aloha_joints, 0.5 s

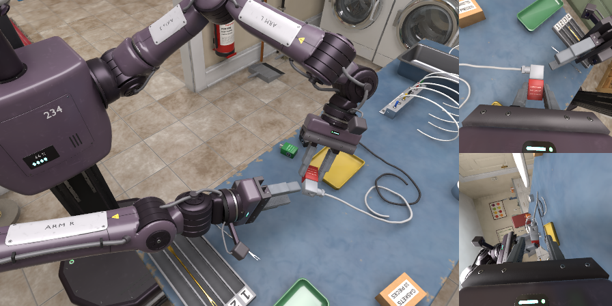R joints 100 -2 -110 75 3 -3 -156, 565 320 114, 34 91 -23, -22 -16 -96, 43. L joints -35 136 14 70 -43 71 75, 562 400 112, 10 -51 -85, -76 -59 27, 30. Torso joints 575. Camera 757 0 642, -51 43 -75, 66 75 -2
[-0.615, 2.371, 0.248, 1.226, -0.755, 1.248, 1.317, 0.27, 1.741, -0.028, -1.924, 1.303, 0.052, -0.060, -2.716, 0.39, 0.575]

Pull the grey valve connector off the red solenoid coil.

[-0.613, 2.370, 0.249, 1.229, -0.755, 1.245, 1.318, 0.00, 1.690, -0.162, -1.925, 1.107, 0.056, -0.010, -2.719, 0.36, 0.575]
